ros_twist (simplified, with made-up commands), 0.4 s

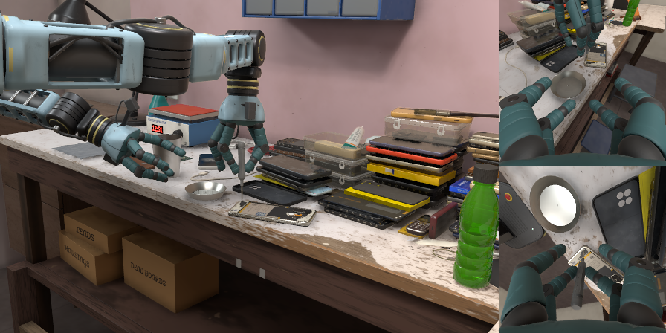R 600 -175 787, -12 -7 -99, 91 -41 -8, 44, tips 19 -30 131, 19 30 131, -19 9 129, -19 -14 131. L 514 -62 778, 52 -74 -42, -82 -57 0, 87, tips 19 52 131, 19 -51 131, -19 -18 131, -19 18 131. Camera -100 -897 1070, 68 68 -27, 71 -71 1

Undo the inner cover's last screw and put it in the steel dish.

right_twist: {linear: {x: -0.018, y: 0.004, z: -0.001}, angular: {x: -0.01, y: 0.00, z: 0.93}}
right_gripper: {position: 0.044}
right_thumb: {thumb_x: 0.000, thumb_y: 0.000, thumb_z: 0.000}
right_index: {index_x: 0.000, index_y: 0.000, index_z: 0.000}
right_middle: {middle_x: 0.000, middle_y: 0.000, middle_z: 0.000}
right_ring: {ring_x: 0.000, ring_y: 0.000, ring_z: 0.000}
left_twist: {linear: {x: 0.000, y: 0.000, z: 0.000}, angular: {x: 0.00, y: 0.00, z: 0.00}}
left_gripper: {position: 0.086}
left_thumb: {thumb_x: 0.000, thumb_y: 0.000, thumb_z: 0.000}
left_index: {index_x: 0.000, index_y: 0.000, index_z: 0.000}
left_middle: {middle_x: 0.000, middle_y: 0.000, middle_z: 0.000}
left_ring: {ring_x: 0.000, ring_y: 0.000, ring_z: 0.000}
